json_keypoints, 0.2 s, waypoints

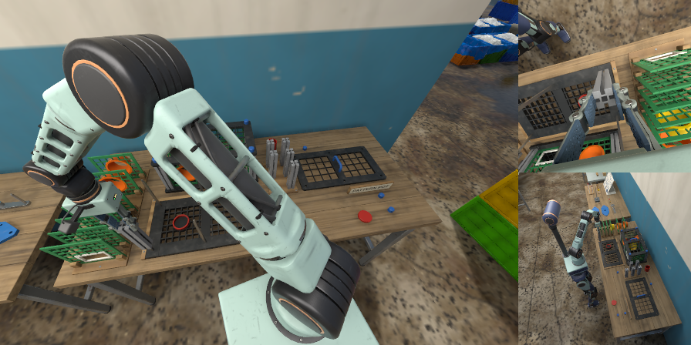R 393 403 229, 0 -1 -100, 18 98 -1, 31. Base. Head -20 50. Camera -8 109 817, 60 -22 -77, -34 -94 0
{"arm": {"points": [393.3, 403.3, 349.1, 388.6, 377.3, 229.3, 397.8, 427.8, 229.0]}, "base": [0.0, 0.0, 0.000], "head": [-0.349, 0.874]}

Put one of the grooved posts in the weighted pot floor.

{"arm": {"points": [393.0, 403.2, 313.3, 389.6, 384.1, 193.4, 396.4, 421.1, 193.2]}, "base": [-0.2, 0.1, 0.000]}
